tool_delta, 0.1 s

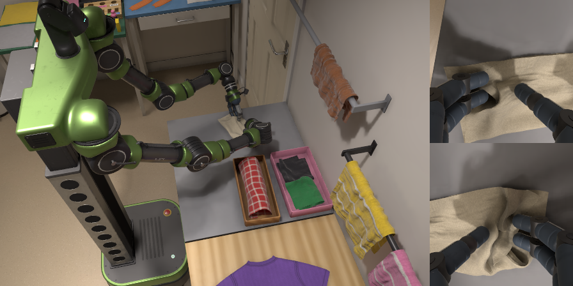R 122 1375 1087, -6 95 30, 36 30 -88, 25, tips 0 -22 146, 12 21 147, -12 20 146. L 64 1374 1226, 13 95 -28, 41 -31 -86, 28, tips 0 23 146, 12 -22 146, -12 -22 146. Base. Camera 1397, -3 79 61, 100 3 0

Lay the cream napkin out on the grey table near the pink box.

R499509501500500500503t500500500i500501500m500506502 L501494500500500500502t500500500i500498501m500499500 B500500500
